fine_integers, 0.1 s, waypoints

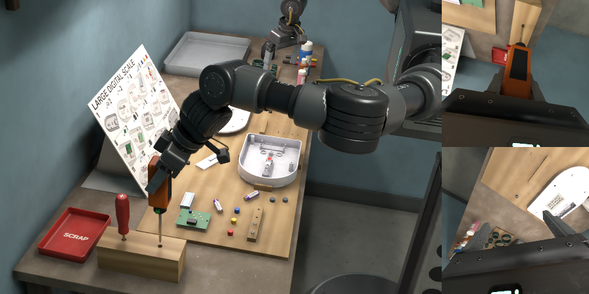R 450 -291 199, 11 -9 -99, 64 77 0, 110. L 614 514 248, 50 0 -87, -1 100 0, 42. Base. Camera 311 1421 936, 16 -83 -53, -98 -21 5
44987,-29125,19866,10259,28295,-707,11000,61427,51433,24847,-103,26214,22,4190,0,0,0

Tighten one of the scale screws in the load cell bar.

45032,-29121,19919,10257,28295,-702,11000,59332,46706,26076,1949,26160,-542,3200,-15,1,12
